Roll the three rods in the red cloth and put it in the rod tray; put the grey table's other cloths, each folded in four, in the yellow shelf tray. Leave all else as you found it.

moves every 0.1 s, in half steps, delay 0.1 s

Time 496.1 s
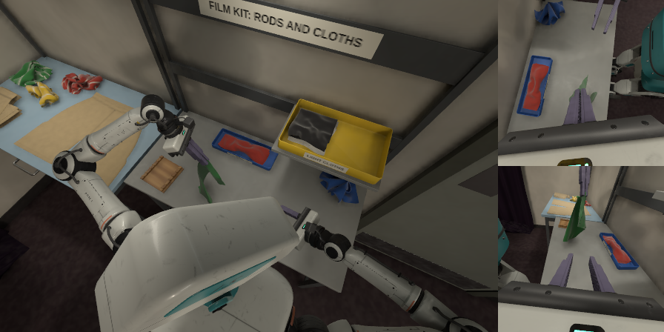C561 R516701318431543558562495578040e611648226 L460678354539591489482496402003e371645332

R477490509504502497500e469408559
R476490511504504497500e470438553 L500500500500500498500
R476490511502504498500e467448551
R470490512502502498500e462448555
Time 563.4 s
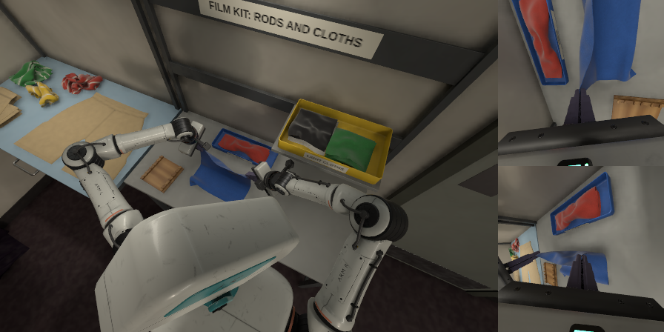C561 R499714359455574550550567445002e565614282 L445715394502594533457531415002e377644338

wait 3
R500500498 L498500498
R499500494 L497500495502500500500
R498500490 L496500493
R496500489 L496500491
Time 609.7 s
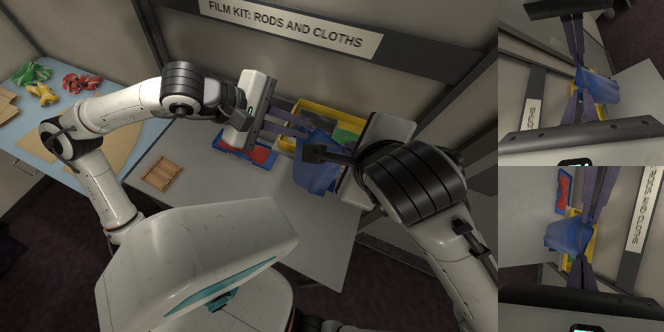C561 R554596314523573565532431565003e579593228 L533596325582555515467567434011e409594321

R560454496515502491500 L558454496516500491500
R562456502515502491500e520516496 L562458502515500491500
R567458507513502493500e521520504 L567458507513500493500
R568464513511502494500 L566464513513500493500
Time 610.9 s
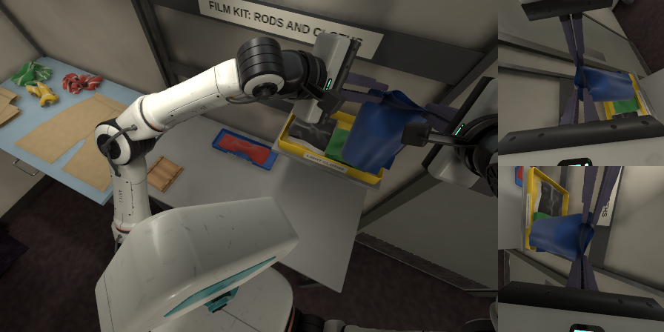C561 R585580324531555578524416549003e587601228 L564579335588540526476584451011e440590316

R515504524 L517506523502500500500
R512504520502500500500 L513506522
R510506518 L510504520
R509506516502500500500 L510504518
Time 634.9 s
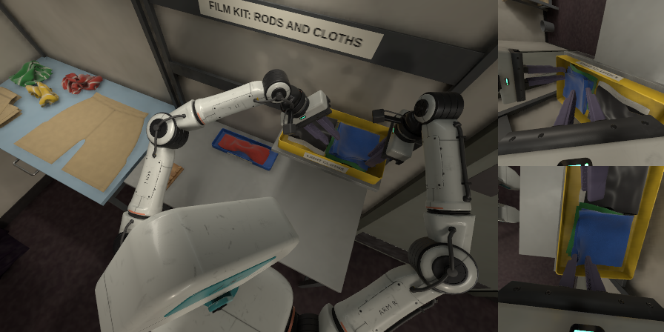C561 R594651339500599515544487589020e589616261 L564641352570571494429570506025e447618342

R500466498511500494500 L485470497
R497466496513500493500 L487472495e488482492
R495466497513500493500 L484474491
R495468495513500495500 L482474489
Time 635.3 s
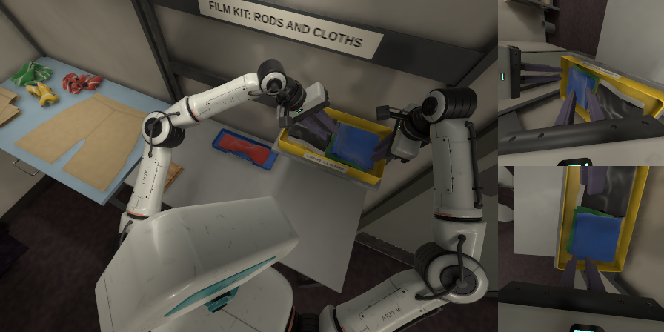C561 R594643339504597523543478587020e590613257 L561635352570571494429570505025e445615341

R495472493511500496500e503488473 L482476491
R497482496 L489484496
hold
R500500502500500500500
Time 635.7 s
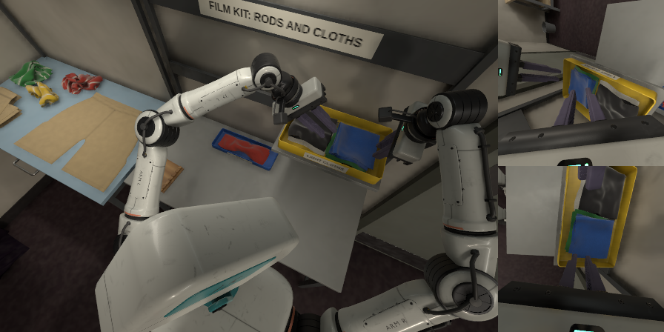C561 R593637337507595530542469585020e590611252 L557630350570571494429570506025e442613340

hold
R500500498500500500503 L500500498500500500503
R499498496 L498498498502502500500
R499496496500500500506 L493498497502502502505
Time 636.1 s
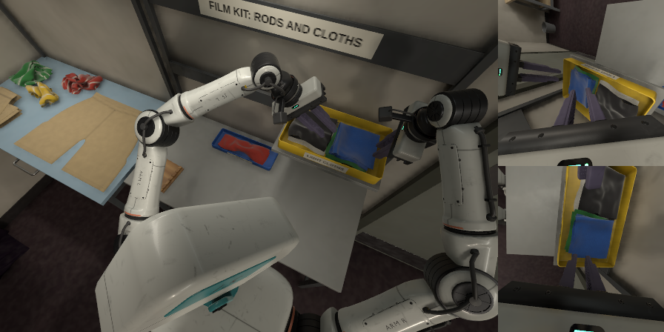C561 R593637338507595530542469585020e590611252 L557630350570571494429570506025e442613340

R497494495 L489498496503502504500
R496492491502500500506 L485496495505502503511
R495490487 L480494494505502503500
R495488485502500500509 L474492493505504505509
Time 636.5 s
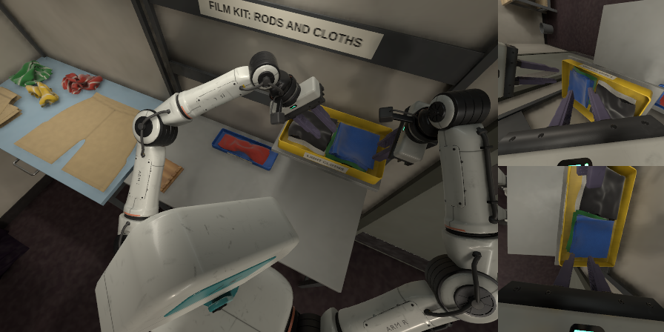C561 R593636336507595531542469585032e591611251 L555629349569572495428569509036e441612340

R492484481 L468492492507506507500
R489484476500500498511 L463492489510506508510
R486484470502500498500 L455490487512506510500
R485482466502500500513 L448490486513506512513
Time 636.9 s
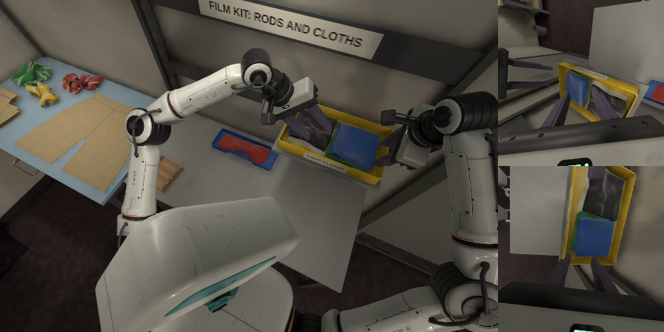C561 R591633332508594532542468585052e591610248 L548628347565576497426565515055e437609339

R484482462502500500500 L442492485515508511500
R484484458502500500513e505492464 L438496486515510511512
R481486455502502500500 L434496487515510511500
R480488453502500500511 L434498485515508513510e459484488
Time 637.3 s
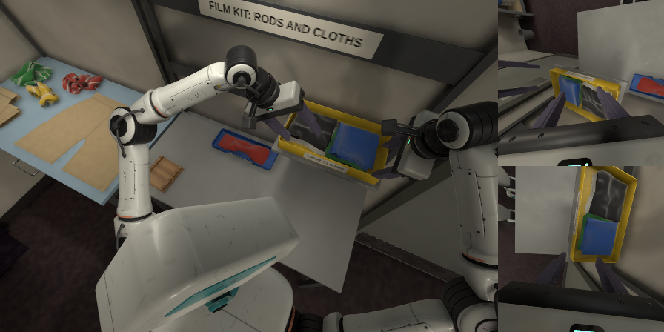C561 R587629324509594534542466584078e593609241 L536626344559581502422557526080e429606338

R481492455 L436500486513508514500e461484487
R481494455500500500509 L438502488513508512509
R482496459502500498500 L441504491510506510500
R482498463502500500506 L447502492510506510506
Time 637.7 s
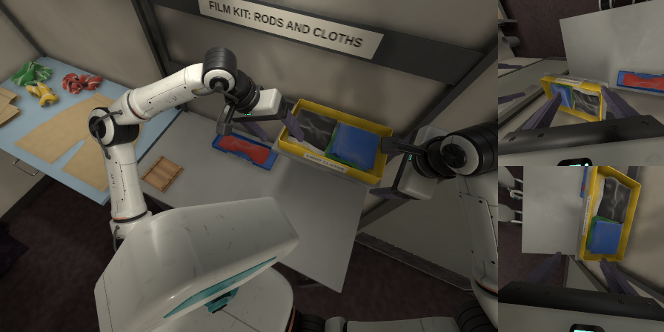C561 R583627314510593535542464583098e595609233 L522626341552585507419546537099e420604336

R485498466 L456502493508506509500
R488500472500500500504 L464504493507504507503
R490500480 L471504496505502505500
R493500483 L477502496503502505500
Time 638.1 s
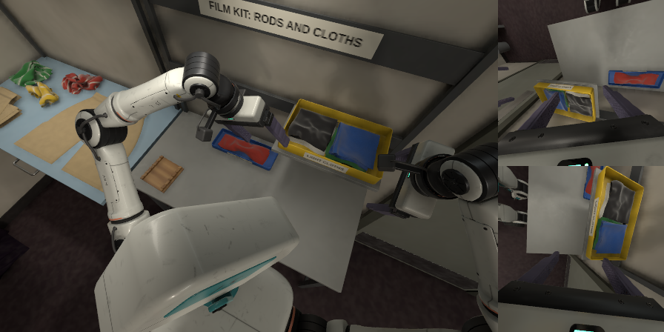C561 R580627306511592537542462583108e597611228 L511626340548587511419539543108e413604335

R495500487 L483502497503502504500
R496502489 L487502498502502502500
L492502500
R500500498500500500503 L498500500500500502503
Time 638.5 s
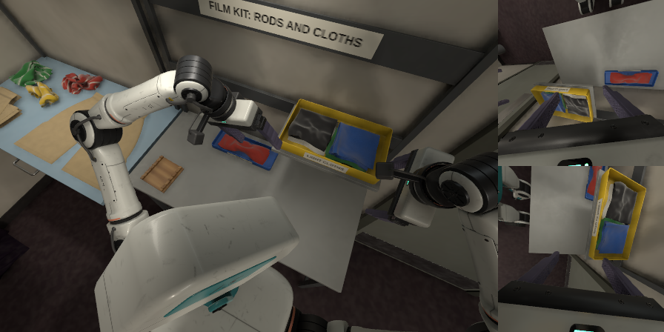C561 R578627303511592537542462583108e597611226 L507627339546588513418536545108e411604334

L500500500
hold
hold
L500500500500500500503
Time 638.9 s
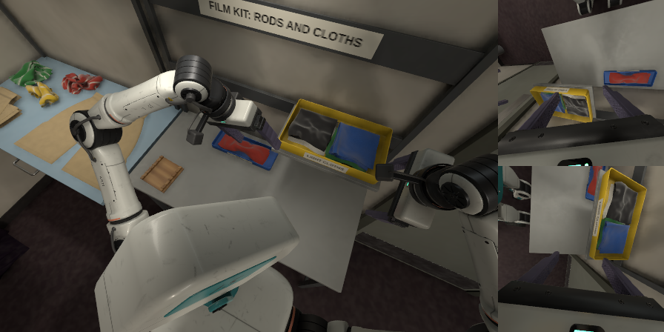C561 R578627303511592537542462583109e597612226 L507627339545588513418535545108e411604334

hold
hold
hold
hold
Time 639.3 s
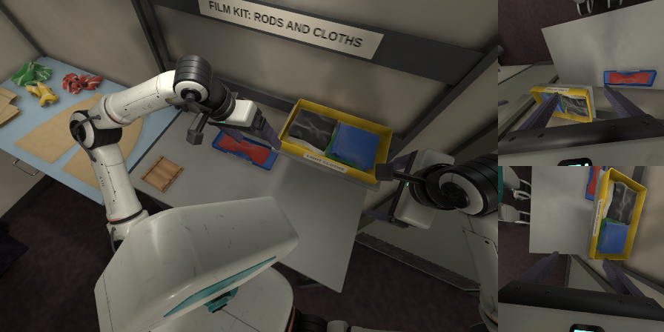C561 R578627303511592537542462583111e597612226 L507627339545588513418535545111e411604334

hold
hold
hold
hold
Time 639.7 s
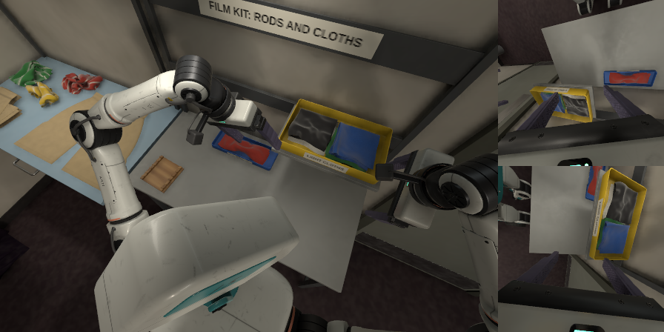C561 R578627303511592537542462583111e597612226 L507627339545588513418535545111e411604334

done
